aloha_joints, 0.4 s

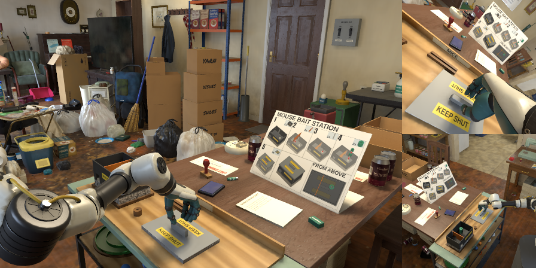R joints -6 58 97 33 -55 43, 433 -551 71, 0 1 -100, 88 -47 0, 23, tips 15 27 124, 21 66 126, 4 66 125, -12 67 122, -28 69 109. Torso joints 329. Base. Camera -301 -876 600, 89 32 -32, 34 -94 1
[-0.110, 1.006, 1.687, 0.574, -0.960, 0.744, 0.24, 0.015, 0.027, 0.124, 0.021, 0.066, 0.126, 0.004, 0.066, 0.125, -0.012, 0.067, 0.122, -0.028, 0.069, 0.109, 0.329, 0.000, 0.000, 0.000]

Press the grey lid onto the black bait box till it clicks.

[-0.093, 0.969, 1.665, 0.544, -0.960, 0.719, 0.25, 0.015, 0.027, 0.125, 0.021, 0.066, 0.126, 0.004, 0.066, 0.126, -0.012, 0.067, 0.122, -0.027, 0.069, 0.109, 0.329, 0.000, 0.000, 0.000]
